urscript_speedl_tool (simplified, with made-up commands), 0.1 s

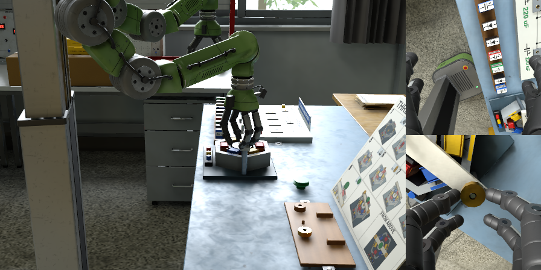R 104 456 1264, 0 100 -1, 67 0 -75, 27, tips 18 -22 146, 18 21 147, -18 21 147, -18 -21 146. L 17 333 1773, 0 100 0, 95 0 -32, 126, tips 18 74 147, 18 -74 147, -18 -74 147, -18 74 147. Base. Camera 574, 0 33 94, 100 0 0

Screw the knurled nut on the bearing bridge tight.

right: speedl(in_tool([0.000, 0.000, 0.000, 0.00, 0.00, 0.00]), a=5)
right: rq_move(209)
right: set_thumb([0.000, 0.000, 0.000])
right: set_index([0.000, 0.053, 0.001])
right: set_middle([0.000, -0.013, 0.000])
right: set_ring([0.000, 0.013, 0.000])
left: speedl(in_tool([0.000, 0.000, 0.000, 0.00, 0.00, 0.00]), a=5)
left: rq_move(0)
left: set_thumb([0.000, 0.000, 0.000])
left: set_index([0.000, 0.000, 0.000])
left: set_middle([0.000, 0.000, 0.000])
left: set_ring([0.000, 0.000, 0.000])
set_base([0.000, 0.000, 0.00])
